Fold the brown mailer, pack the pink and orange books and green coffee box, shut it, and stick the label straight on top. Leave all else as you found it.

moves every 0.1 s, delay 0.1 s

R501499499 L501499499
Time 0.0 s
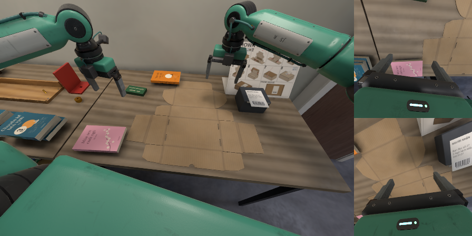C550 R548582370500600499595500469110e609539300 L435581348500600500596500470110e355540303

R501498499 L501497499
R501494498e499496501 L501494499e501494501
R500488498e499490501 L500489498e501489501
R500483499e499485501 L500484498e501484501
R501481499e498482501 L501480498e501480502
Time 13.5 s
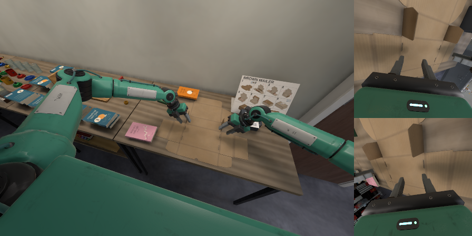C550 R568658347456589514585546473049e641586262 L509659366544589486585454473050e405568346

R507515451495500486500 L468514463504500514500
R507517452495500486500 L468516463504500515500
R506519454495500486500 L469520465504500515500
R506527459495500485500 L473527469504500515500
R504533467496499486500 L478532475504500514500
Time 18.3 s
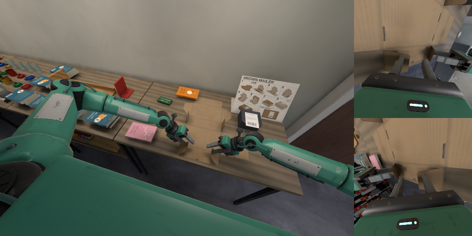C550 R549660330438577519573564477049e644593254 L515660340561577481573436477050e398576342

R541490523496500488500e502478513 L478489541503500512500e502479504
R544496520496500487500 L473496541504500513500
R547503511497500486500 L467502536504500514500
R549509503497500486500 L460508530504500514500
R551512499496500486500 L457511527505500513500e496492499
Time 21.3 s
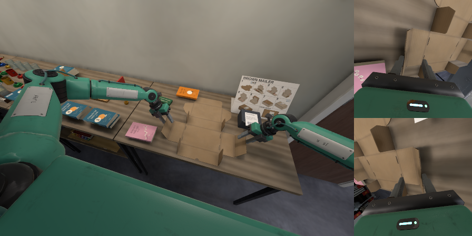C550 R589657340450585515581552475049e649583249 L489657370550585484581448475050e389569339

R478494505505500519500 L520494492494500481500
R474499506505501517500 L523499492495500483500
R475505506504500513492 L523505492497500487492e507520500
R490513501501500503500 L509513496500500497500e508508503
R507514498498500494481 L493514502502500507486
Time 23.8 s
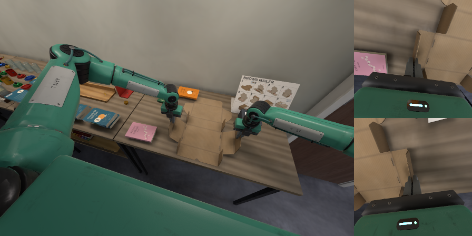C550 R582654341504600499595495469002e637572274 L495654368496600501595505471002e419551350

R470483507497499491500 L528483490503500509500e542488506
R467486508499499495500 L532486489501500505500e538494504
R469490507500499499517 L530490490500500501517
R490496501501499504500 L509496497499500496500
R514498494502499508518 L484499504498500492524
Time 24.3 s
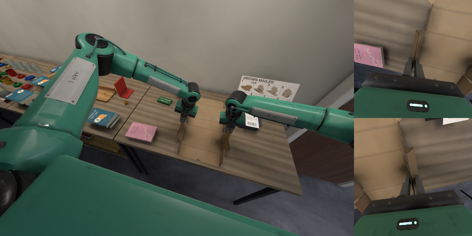C550 R570648345513599495594486470019e628569285 L507648364486599504595514471019e434547352

R526496490504500511500 L472496506497500489500
R527493490504500512508 L471492506496500487508
R522484492503500511500 L476484505496500489500e457499490
R517477495503500508500 L482478504498500492500e467493490
R510483498502500504500 L491483502499500496500
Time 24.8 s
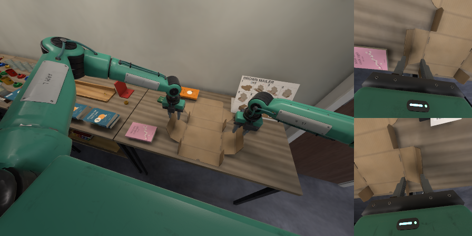C550 R583642341495600502595506470040e642568268 L495642368506600499595494470040e410547348

R503494498 L496494500
hold
L500500500500500500500
hold
hold
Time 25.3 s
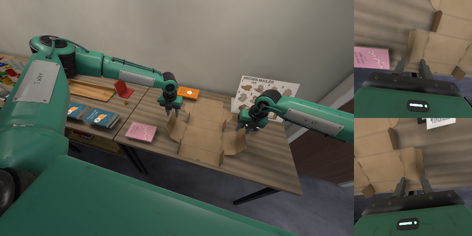C550 R583641341494600502595507470040e643567267 L494640368507600498595493470040e408546347

L499499498
R499499498 L499499498
hold
hold
hold
R484502487503516500507 L518502502501516501511
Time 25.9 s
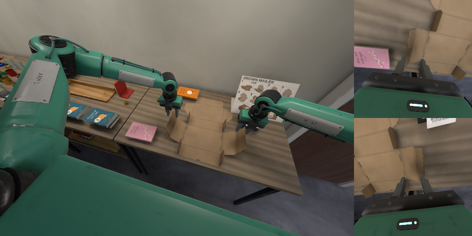C550 R583641340494600502595507470040e643567267 L494640368507600498595493470040e408546347

R468506475505531499514 L537505506502532502522
R463508469506538499500 L547507507502538503500e555510514
R464508470507539499507 L547507507502538503511e553508510
R464511469507538500500 L545510506502538502500e551512507
R465514469508537502506 L543513506502538501510e548516504
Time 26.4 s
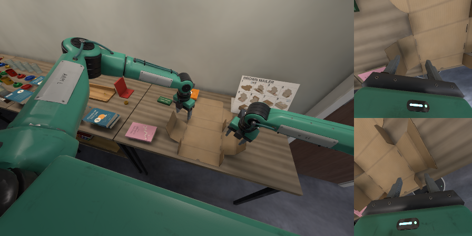C550 R565645326502599516558512419061e640573269 L516644372501600498557498418073e432550352

R467518470510535504500 L541517505502538501500e547521502
R470523470511533505505 L540521505501537500510
R472525471512532506500 L538524504501536500500
R473527471513532507505 L537527503501535500507e542527493
R475529474514530507500 L533528503501530499500e541527492
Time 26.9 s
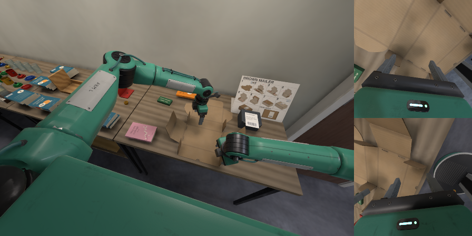C550 R549658311508594533500533406077e633594270 L538657374499600500492500400100e456564351

R478531479514526506500 L526531503500524499500e535528490
R486532492512517503500 L515533503500514500500
R492531505510507499500e485506513 L506532503
R497529510508502498500e484475538 L502531502
R500520510505501499500e489472534 L501526501
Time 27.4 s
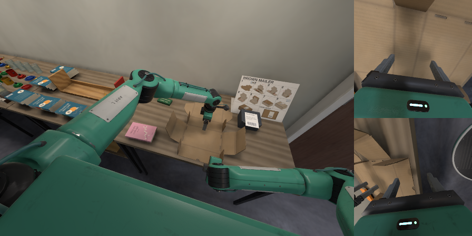C550 R542673308515586548475551418077e622604275 L546672376499600499470499405100e469577346

R502511507e495487515 L499519498
R501506502e499497504 L499508488
R501503501 L499503480
R501503502 L499504477
R501503503 L498504477
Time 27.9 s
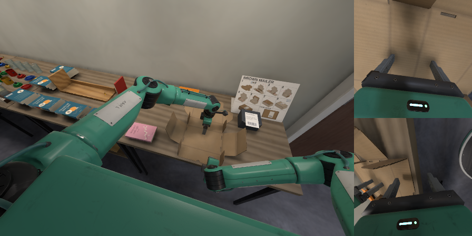C550 R543679311516585551474553419077e621601279 L547678371500600500470500405100e468578346

R500503502 L498504476
R500502501 L498504479e499498500
L499504486
L499504492
hold
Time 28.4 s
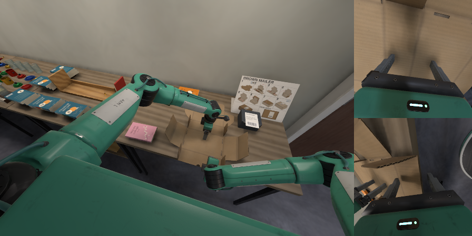C550 R544680312516585550474553419077e621601279 L546678364500600500470500405100e467577347

hold
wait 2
R500499500
R500499501
hold
hold
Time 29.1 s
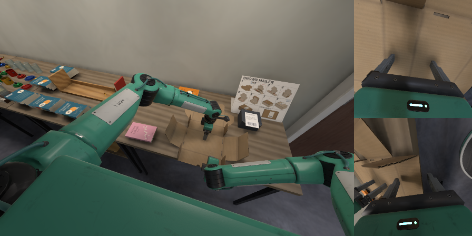C550 R544680312516585550474553419077e621601279 L546678364500600500470500405100e467577347

L498504491
L497504486
L497504488
hold
hold
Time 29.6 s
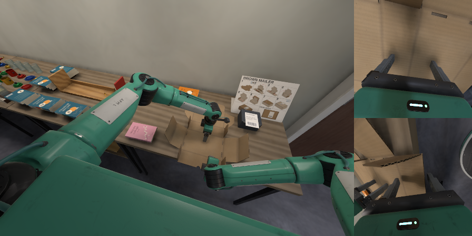C550 R544680312516585550474553419077e621601279 L546678361500600500470500405100e466576347

hold
R499493502
R499485504500501500487
R500476505498501500500
R502469508496500501471e507477507
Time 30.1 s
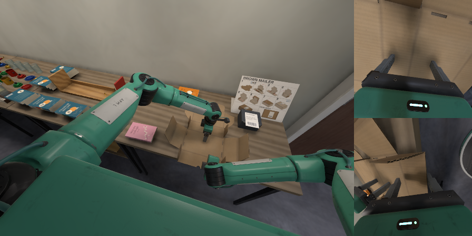C550 R543675313516586549474551418065e622598280 L546678361500600500470500405099e466576347

R504473515492500502500e509473507
R505481520488500504482e509473505
R505491517485500505500
R504497512484500505489
R502501508483500505500
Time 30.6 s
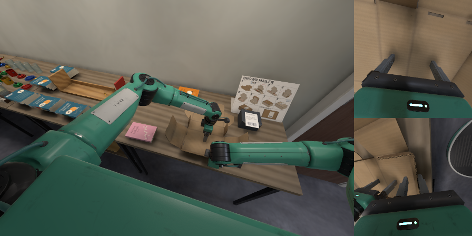C550 R546667320509596527471529409017e626586282 L546678361500600500470500405099e466576347

R501502506483500505491
R500503504483500505500
R500502503484500505500
R500501502490500504500
hold
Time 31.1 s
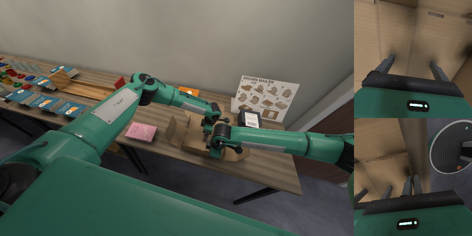C550 R546668322500600500469500405006e626585283 L546678360500600500470500405099e466576347

hold
R500501500500500500495
hold
hold
hold
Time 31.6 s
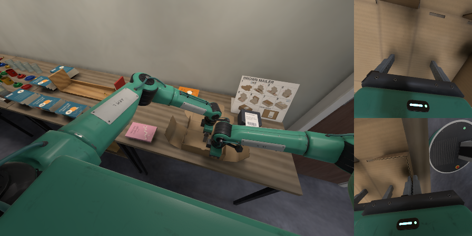C550 R546668322500600501469501405002e626585283 L546678360500600500470500405100e466576347

hold
R499504498
R499506498
hold
R499507498
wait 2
L494483500500500500487
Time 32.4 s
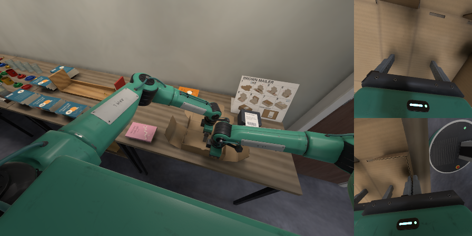C550 R546668323500600501469501405002e626585284 L546678361500600500470500405100e466576347

L488464504500500500471e482475508
L482456514497500501500e479473508
L478461520492500502484e482483506
L476468528489500503500
L475475534486500504485
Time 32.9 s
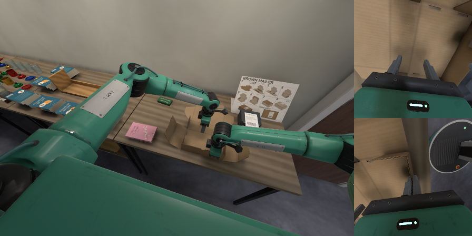C550 R546668323500600501469501405002e626585284 L538661367498600493470492405057e457566351

L474480535485500504500
L473486533484500504490
L471502527484500505500
L472517519485500505500
L482516508491500503500
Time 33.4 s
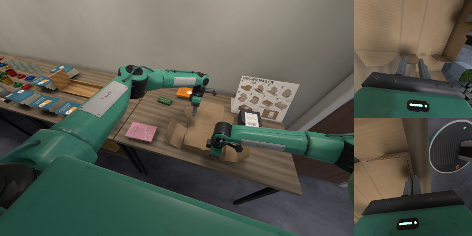C550 R546668322500600501469501405002e626585283 L523658385489592462473460412032e462575348

hold
hold
hold
hold
hold
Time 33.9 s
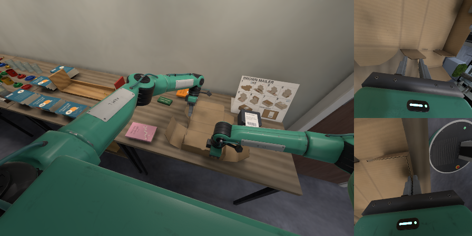C550 R546668322500600501469501405002e626585283 L521659386488591460473458413032e464577348

L499500500
L499501500
hold
hold
hold
L497502494
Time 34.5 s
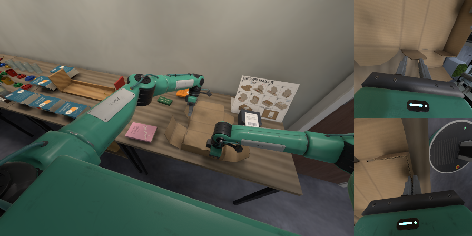C550 R546668322500600501469501405002e626585283 L521660386488591460473458413032e464577348

L496504489e491497502
L494499485505500499500
L493491482511500497497
L492490477514500496500
L492492474514500495497
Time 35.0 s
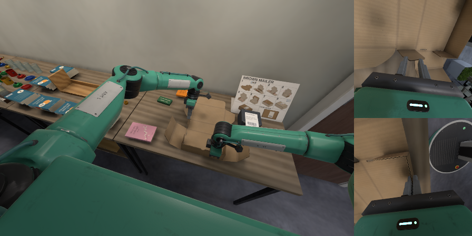C550 R546667322499600501470500405002e626584283 L518657378491596474472472408029e447568352

L492495473514501496500
L492498473514501496497
L492502472512500496500e479486500
L491506472509500497500
L491510472505500499500
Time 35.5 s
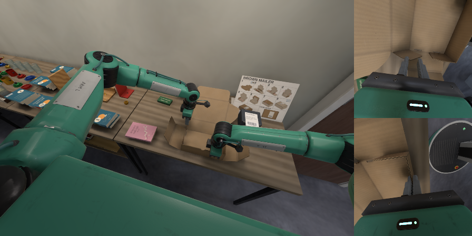C550 R546667322499600501471501404002e626584284 L515655365500600498470498405024e433558353

L491513472502500500500
L491516476500500500500
L492518480
L495517488
L497514496
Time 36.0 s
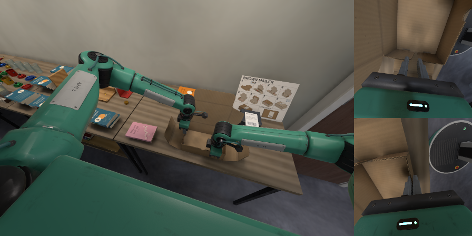C550 R546667323500600501471501404002e626585284 L511660354501600501470501405023e430560353

L499510502
Le503503500
hold
hold
R500504499499500500521 L499508502500499500495
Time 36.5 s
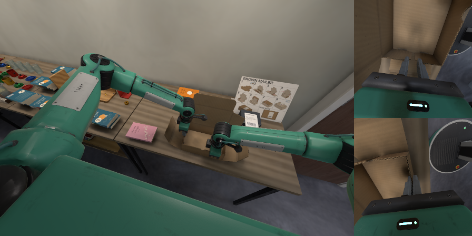C550 R546669323500600501470501405002e626585284 L511662354500600500470500405023e430561353

R501498500499499500529 L498508502500499500490
R502480499 L498508501
R505460496500498500511 L498506500500499501500
R516457493501491502500 L498506500
R529466491502484503500
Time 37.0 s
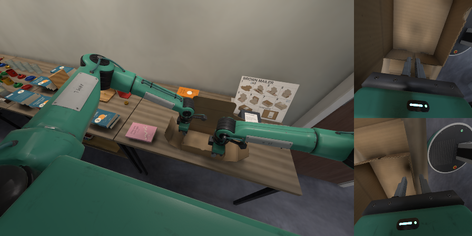C550 R550656321499600501476501403034e631578281 L511663353500600500471500404012e430561352

R538476490504478505500
R543482489504475506500
R545484489505474507500
R545486490505473507500
R545488493507471506500
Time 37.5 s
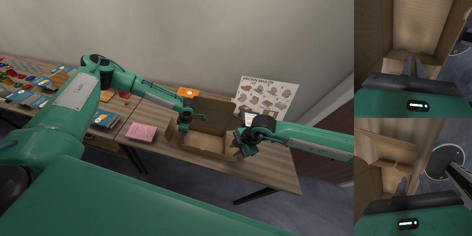C550 R572645315485599506520509403034e649569255 L510663354500600500471500404012e430562353

R546491496508469506500
R546496501510467507500
R546500507513466508500
R544504510515466508500
R540509512515466508500e503504483
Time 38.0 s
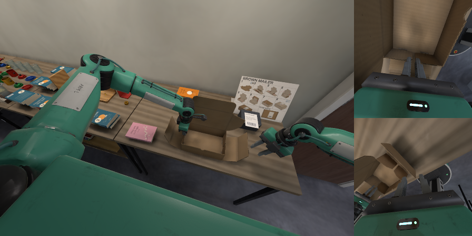C550 R597644317466593513568534435034e657567231 L510663354500600500471500404012e430562353

R526522515513472506500e499509502
R511535517511478505500e496516514
R498543517509484503500
R492543515507489502500
R493528509504494501500
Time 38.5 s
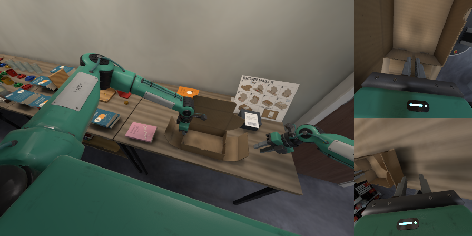C550 R603661325452587514582550472034e654574236 L510662354500600500471500404012e429561353

R497510503
R498500500
hold
R499499500
hold
R499499501
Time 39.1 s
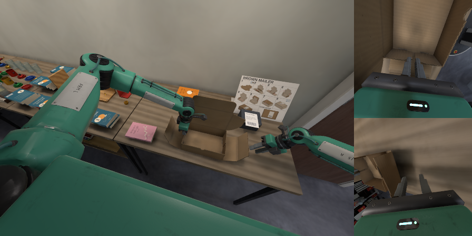C550 R603664326452587514583550474034e654576238 L510662354500600500471500404012e429561353

hold
hold
hold
R488491504501499503512
R477483508502499507525
R473485508503500511500
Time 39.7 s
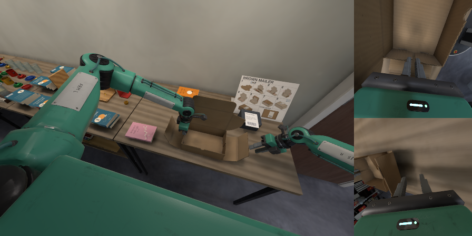C550 R598661328448584515580554476059e653577239 L510662354500600500471500404012e429561353

R474491507504500514514
R474496507505500516500
R473499508505500516508
R470502508504500515500e488540498
R468503509504500513492e482553494
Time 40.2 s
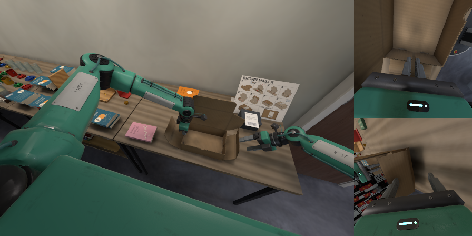C550 R586658332429567521564574481081e650588238 L510662354500600500471500404012e429561353

R468503508502500508500e484540499
R469500508500500501473
R470498508498500494500
R473498507497500488495
R479499505496500485500
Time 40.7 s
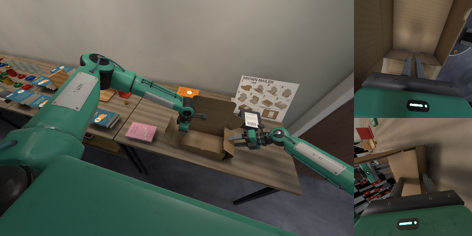C550 R569659337428566521563575481048e645597244 L510662354500600500471500404012e429561353

R485501503496500485500
R491501502497500491500
R496500500499500497500
hold
hold
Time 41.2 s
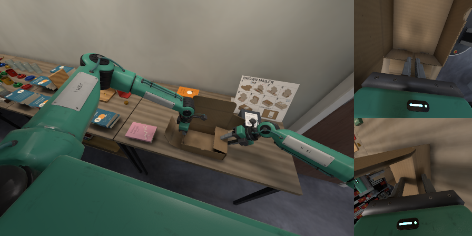C550 R565659338438576519573565478048e645593250 L511662354500600500471500404012e430561353

R498502499498500493500
R497503500496500486500
R496503501496500483500
R497504500496500483500
R498505500497500483500
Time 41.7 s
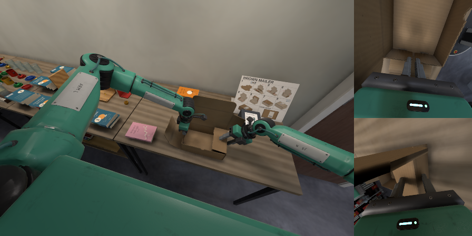C550 R564660338454588514584548475048e643589259 L511662354500600500471500404012e430561353

R498506501499501483500
R498507502501501483500
R498509502502501483497
R500511502504502483500
R501512503505502484495
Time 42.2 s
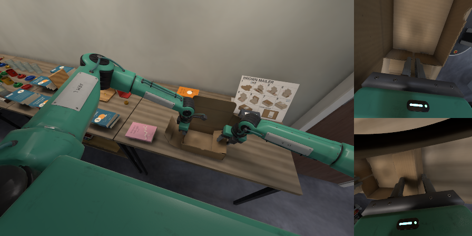C550 R564664339483597515594520473045e637587269 L511662354500600500471500404012e430561353

R502513503507502484500
R503515504508502486487
R505518505511502489500
R507519506513501493483e496510499
R510517503509500496500
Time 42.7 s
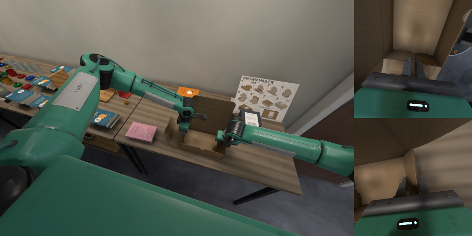C550 R567672341510594533596500470015e633590273 L511662354500600500471500404013e430561353

R508513502504500499492
R507507500500500500500
R506505501499500500495
R506504501
hold
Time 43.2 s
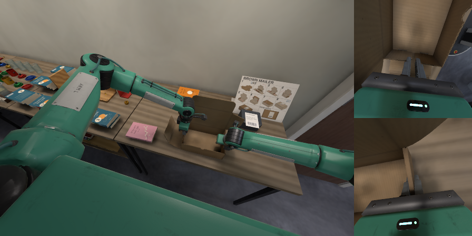C550 R569673342511593536596499472008e634591272 L511662354500600500471500404013e430561353

R505511500
R505520500
R505529500
R506536499500501501510
R505535499499501501503
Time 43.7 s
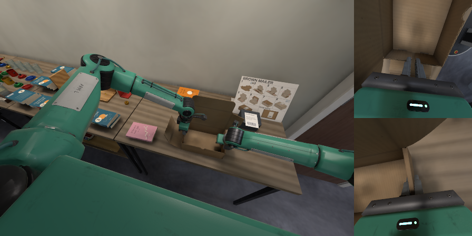C550 R569675343511592537596499472011e634593273 L511663355500600501471501404012e431562354

hold
hold
R506522502
hold
hold
R506522502
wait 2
R502513502501501499495e496511498 L496486499499498500512e493488500
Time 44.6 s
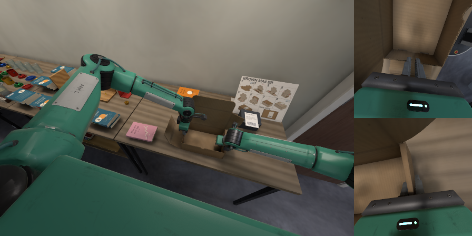C550 R569677342510593535596501472012e634593273 L511663355500600501471501404012e431562354

R500505502e498504501 L491467498498494499518e482477498
R499504502 L484460499497483496500
R499503501 L475467498495471493504
R499503500 L468474498493463491500
L465480500492460490500e443497481
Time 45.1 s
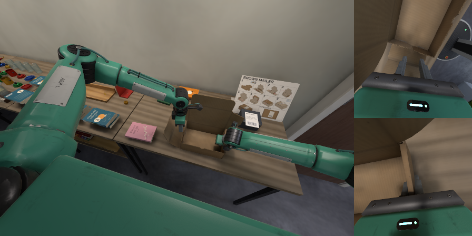C550 R568677341510594533596500471009e633592272 L500646353510599495510494401034e410553348

L464486504490460490500e443499477
L462492509488460490500
L460498514486460490500
L460505516484461490503
L467516515484464491500e470515478
